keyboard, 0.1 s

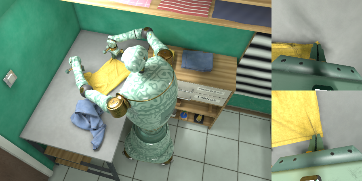R -228 1484 1297, -5 100 3, -81 -5 59, 3. L -490 1481 1104, -3 99 12, -28 -13 95, 3. Base. Camera 1501, -2 84 54, 100 2 0

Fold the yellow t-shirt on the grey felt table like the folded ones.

R> d1 r1 w2 e1 z3 L> a1 r1 w1 i1 x3
